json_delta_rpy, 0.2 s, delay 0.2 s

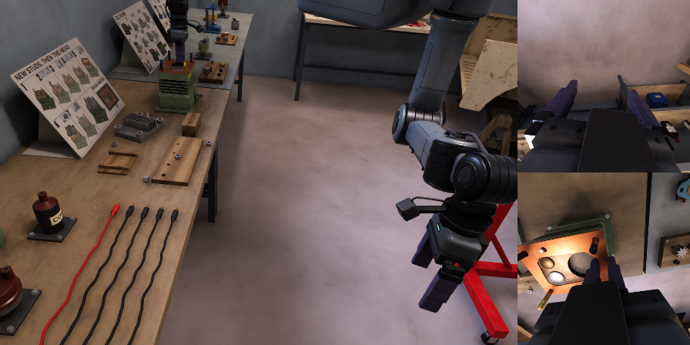R -25 -776 176, 0 0 -100, -76 -65 1, 19. L 361 441 193, 13 -4 -99, 87 48 9, 94. Base. Camera 880 488 673, -63 -54 -57, -69 72 8

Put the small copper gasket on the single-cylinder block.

{"right": {"position": {"x": -0.4, "y": 0.5, "z": -0.4}, "rotation": {"roll": 0.3, "pitch": -0.1, "yaw": -0.5}, "grip": 0.00}}
